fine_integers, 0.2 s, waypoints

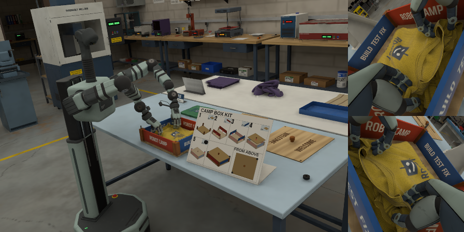R 400 95 850, -11 16 -98, 98 -12 -13, 24, tips 13 21 104, 17 58 105, 4 58 105, -11 57 102. L 466 224 847, -19 1 -98, -64 76 14, 24, tips 13 -21 105, 18 -58 105, 3 -57 105, -11 -56 102. Base. Camera 1219 -1536 1613, -37 87 -34, 93 35 -10
40026,9485,84960,-22197,-19434,-283,2417,1255,2124,10443,1730,5848,10469,384,5756,10476,-1057,5708,10241,46578,22422,84739,10313,-27739,-1174,2364,1261,-2115,10469,1764,-5771,10532,315,-5707,10470,-1053,-5633,10228,0,0,0

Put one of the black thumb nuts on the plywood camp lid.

39797,9527,84916,-21967,-19151,200,2469,1270,2076,10435,1750,5826,10509,378,5810,10506,-1051,5777,10183,46424,22508,84650,10287,-27512,-1849,2428,1262,-2104,10472,1759,-5836,10543,317,-5757,10559,-1052,-5816,10228,-3,0,-1
